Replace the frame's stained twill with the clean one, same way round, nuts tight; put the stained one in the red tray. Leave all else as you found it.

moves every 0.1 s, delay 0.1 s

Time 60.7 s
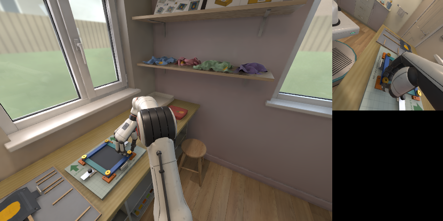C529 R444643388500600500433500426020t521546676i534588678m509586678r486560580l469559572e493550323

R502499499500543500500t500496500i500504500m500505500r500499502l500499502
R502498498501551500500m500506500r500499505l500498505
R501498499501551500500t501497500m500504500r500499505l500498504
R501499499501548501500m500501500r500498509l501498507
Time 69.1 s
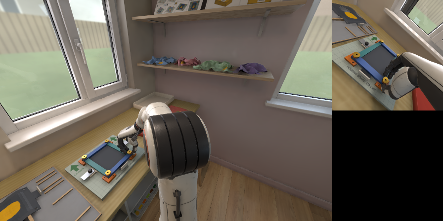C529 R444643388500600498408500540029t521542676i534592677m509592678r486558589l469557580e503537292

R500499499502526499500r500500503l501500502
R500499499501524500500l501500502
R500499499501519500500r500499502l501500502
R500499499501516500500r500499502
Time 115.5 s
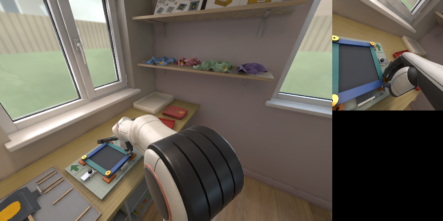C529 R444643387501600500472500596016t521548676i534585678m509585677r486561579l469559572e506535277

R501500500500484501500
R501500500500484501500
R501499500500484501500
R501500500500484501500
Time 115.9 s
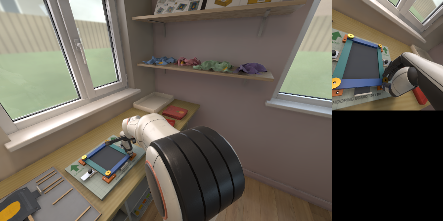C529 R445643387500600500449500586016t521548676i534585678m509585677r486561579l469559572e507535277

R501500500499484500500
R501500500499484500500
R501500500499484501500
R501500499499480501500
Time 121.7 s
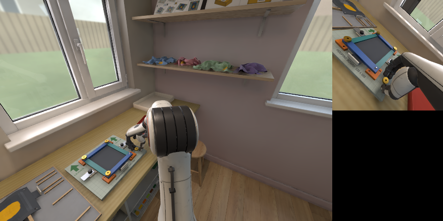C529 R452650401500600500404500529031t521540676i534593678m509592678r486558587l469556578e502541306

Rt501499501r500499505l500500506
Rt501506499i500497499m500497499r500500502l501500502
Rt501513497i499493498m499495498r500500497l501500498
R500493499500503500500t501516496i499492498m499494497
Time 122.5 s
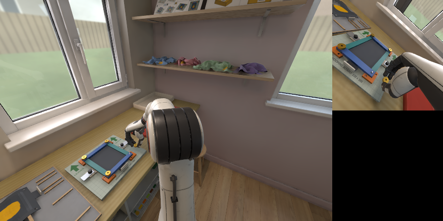C529 R451640401500600500409500541024t522545676i534590678m509590677r486558590l470556582e503539300

R486485502500517500500t500497500i500501500m500501500r500500503l500499502
R481497503500518500500t500502500
R480500504500518500500t500503499
R480499504501518500500m500499500
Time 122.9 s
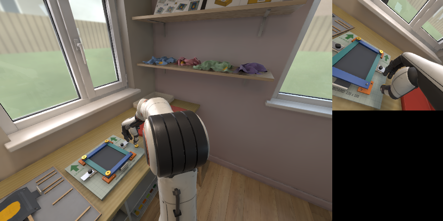C529 R444635403500600499425501566032t521540677i534592678m509593678r486557594l469555584e502537293

R480499503501518499500
R480499503501518500500
R480499503501517500500
R480499503501517500500
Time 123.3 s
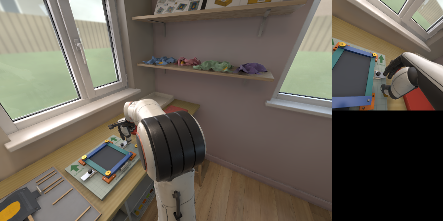C529 R435635404500600499446501584031t521541677i534592678m509592678r486558594l469555584e500537292

R481499503501517500500
R481500503501517500500
R480500503501517500500
R480499504501518499500
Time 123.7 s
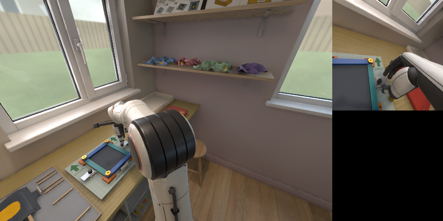C529 R428635406499600499466500594031t521541677i534592678m509592678r486558594l469555584e497538293

R480500504500519499500
R480500504500518500500
R481500503500518500500
R481500503501518500500
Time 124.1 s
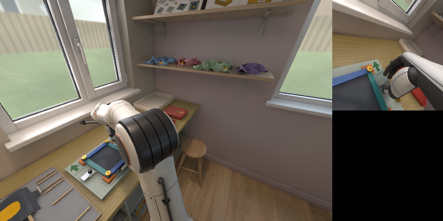C529 R419634408500600500494500600031t521541677i534592678m509592678r486558594l469555584e490540298

R481500504501518500500
R481500504500518499500
R481500503500518499500
R480500503500518500500
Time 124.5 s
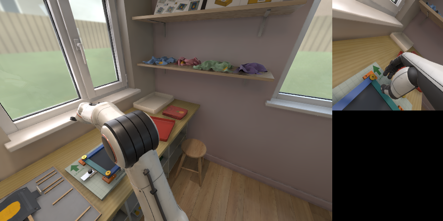C529 R410634410500600500522500597031t521541677i534592678m509592678r486558594l469555584e480545304

R481499504500517500500
R482501504500517500500
R484506503500517500500
R488512502500515500500
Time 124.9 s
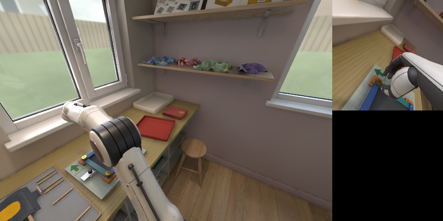C529 R402635412500600501548500588031t521541677i534592678m509592678r486558594l469555584e469553311

R494519501499511500500
R499520500499507500500
R501511499500503500500
hold
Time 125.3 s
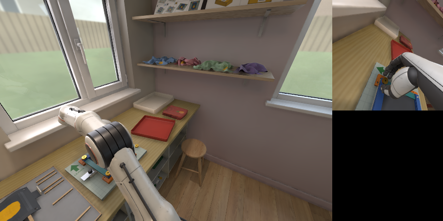C529 R399643412500600500561500579031t521541677i534592678m509592678r486558594l469555584e461560316

hold
hold
R501500500
R502501500
R502503500
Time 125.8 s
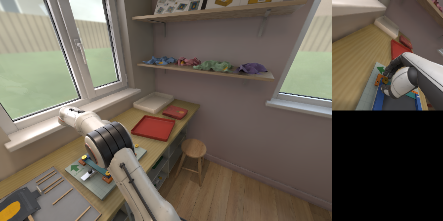C529 R399643412500600500561500579031t521541677i534592678m509592678r486558594l469555584e461560316

R502503499
R502503499
R501499500
hold
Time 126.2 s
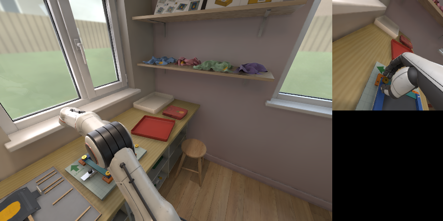C529 R400643412500600500561500579030t522541677i534592678m509592678r486558594l469555584e461560316

hold
hold
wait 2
R502499499t500503500i500496500m500496500
Rt500509500i500490500m500490500
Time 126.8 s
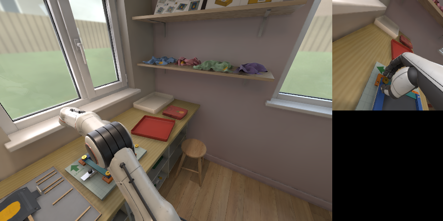C529 R400643412500600500561500579029t521541677i534592678m509591678r486558594l469555584e461560316

R502499500t500503499i500498499m500498499
Rt501511497i499495498m499495498r500500497l501501498
Rt501517494i498493497m499494496r500500496l501501496
R501499500500497500500t502522493i498489497m499490496r500500496
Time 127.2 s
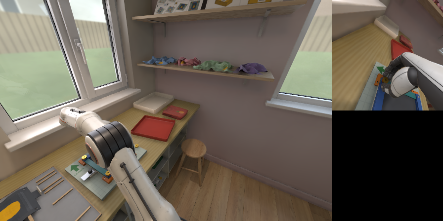C529 R400643412500600500561500579018t522547676i534587677m509586677r486558592l470556583e461560316

R501498500500483500500r500500496l501501496
R501498500500468500500m500492497r499500496l501501497
R502498499500460500500r499500496l501501497
R502498499500456501500r500501496l500501497
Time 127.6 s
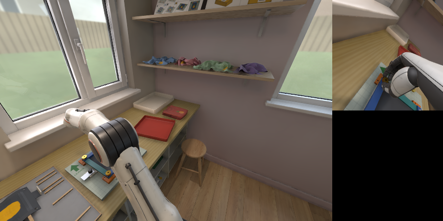C529 R400643412501600500524500597016t522549675i533586677m509585677r486557587l470557578e469552311

R501498499500460502500r500501496l500501497
R501498500500468502500
R501499500500472502500t501519494r500501496l500501497
R502499500500474501500
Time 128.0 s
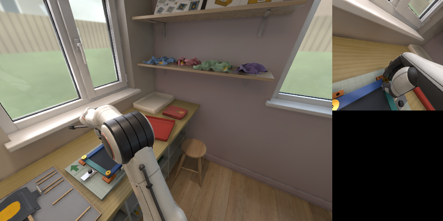C529 R400644412501600499471501596016t522549675i533586677m509585677r486558582l470558574e479547309

R502498500501476501500
R501499500500478502500r499502498
R502499500500479502500
R502499500500479501500
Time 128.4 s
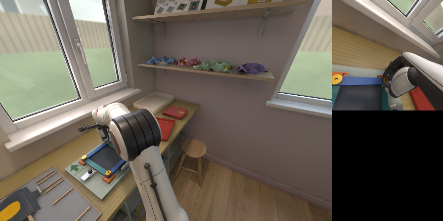C529 R400643412501600500444500583016t521549675i533586677m509585677r486560580l469559573e481546309

R501499500500479501500
R501499500499479501500
R501499500499478501500
R501499500500477501500
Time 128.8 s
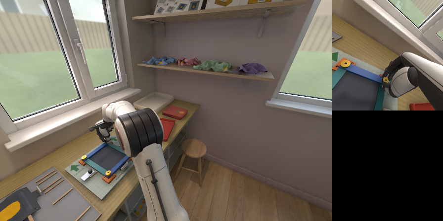C529 R400643412501600500418500557016t521549675i533586677m509585677r486560580l469559573e483548314

R500499500500483501500
R500499500499492501500
hold
hold
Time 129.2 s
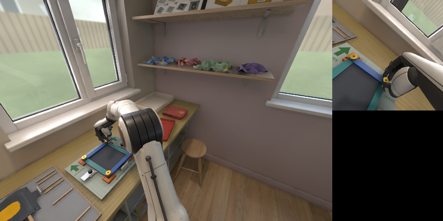C529 R400643412500600500410500543016t521549675i534586677m509585677r486560580l469559573e483550317

Rt501514496i499492498m500494498
Rt500505499i500497499m500498499
Rt500499500i500501500m500501500
Rt500499500i500502500m500501500
Rt500499500i499502500m500502500
Rt500498500i500502500m500502500
Rt500498500i500502500m500503500
Rt500498500
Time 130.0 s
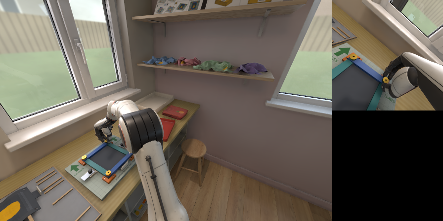C529 R400643412500600500410500543022t521546676i534589678m509588677r486560580l469559573e483550318

Rt500498500m500502500r500499502l500499502
Rt500497500i500501500m500502500r501496505l500498505
R500498500r500498508l500498504
R496498502t501498501m500501501l501498507
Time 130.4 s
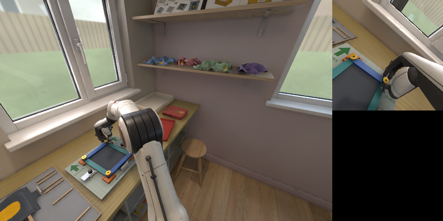C529 R400643412500600500410500543027t521543676i534591678m509591677r486557583l469557576e483550318

R492498504r500500503l501500505
R495499509i500501500r500500503
R499499514t500501500r500500503l500500502
R497499516r500500503l500499502
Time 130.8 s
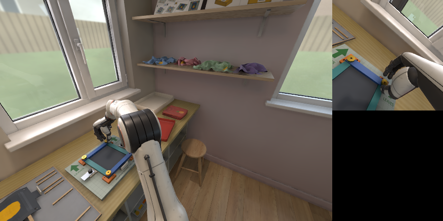C529 R398643414500600500410500543033t522538677i534591678m509592678r486557588l469557581e481552320

R492500514t499505499r500500503
R487499508t500506499r500500503l501499501
R484499502t501506499l501500501
R484499495t502505499l501500501
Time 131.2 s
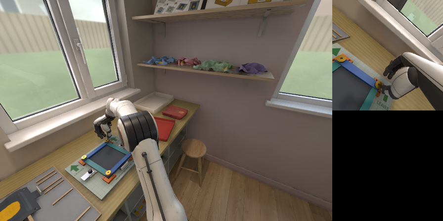C529 R395643420500600500410500543031t519539677i534592678m509592678r486557592l469556583e478556324

R486499491t503504499
R492499492
R497499496t505499500
Rt501497501
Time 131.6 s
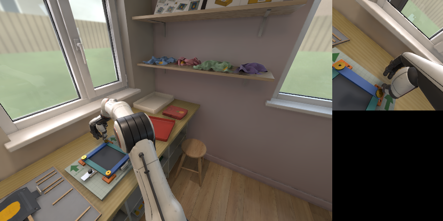C529 R389643418500600500410500543026t521545676i534592678m509592678r486557593l470556584e476557324

hold
R501499498t499497501
R501499492
R501499486t499497500
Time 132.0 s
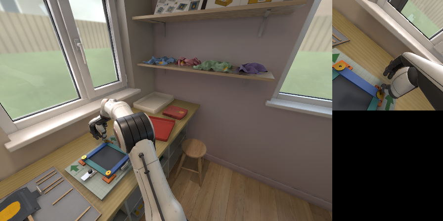C529 R389643417500600500410500543028t521543676i534592678m509592678r486557594l470556584e477556323

R504498484
R510499485t500495501
R515500491
R518501496t500491502
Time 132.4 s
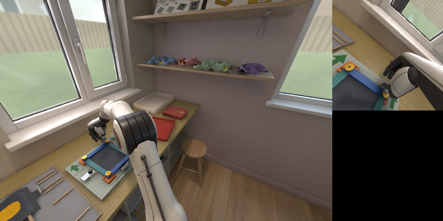C529 R392642411500600501410499543026t521544676i534592678m509592678r486557594l470556584e479552319

R518501503t500492501
R515500507
R510500507t497495501
Rt496497501
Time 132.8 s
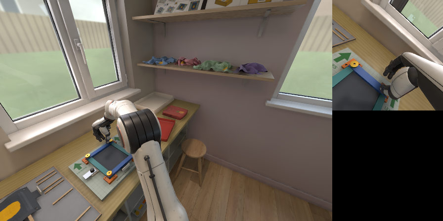C529 R397643413500600500410500543033t524538677i534592678m509592678r486557594l470556584e481551318

Rt496500500
Rt496501500
R502498500t496502499
R504488501t496503499
R508480501t496503499
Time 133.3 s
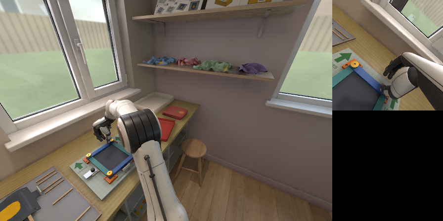C529 R398642413500600500410500543033t522538677i534592678m509592678r486557594l470556584e482551318

R520485502t496502499
R530498502t500501500
R523511501t502501500
R509517500
